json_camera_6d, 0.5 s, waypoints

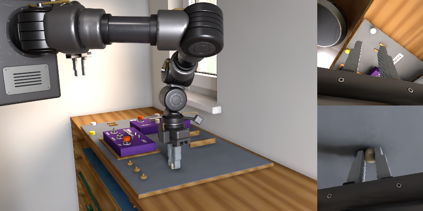R 49 181 1032, 4 98 20, 51 16 -85, 18. L -368 -152 1549, 4 98 21, 69 -17 71, 30. Base. Camera 420, -4 -98 -21
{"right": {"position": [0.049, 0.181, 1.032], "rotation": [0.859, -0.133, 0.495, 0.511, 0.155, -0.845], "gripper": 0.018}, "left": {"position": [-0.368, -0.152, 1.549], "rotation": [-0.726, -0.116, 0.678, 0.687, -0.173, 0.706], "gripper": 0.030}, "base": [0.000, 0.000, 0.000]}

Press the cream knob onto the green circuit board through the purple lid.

{"right": {"position": [0.023, 0.113, 1.056], "rotation": [0.859, -0.134, 0.494, 0.511, 0.156, -0.845], "gripper": 0.000}, "left": {"position": [-0.368, -0.152, 1.549], "rotation": [-0.726, -0.116, 0.678, 0.687, -0.173, 0.706], "gripper": 0.030}, "base": [0.000, 0.000, 0.000]}
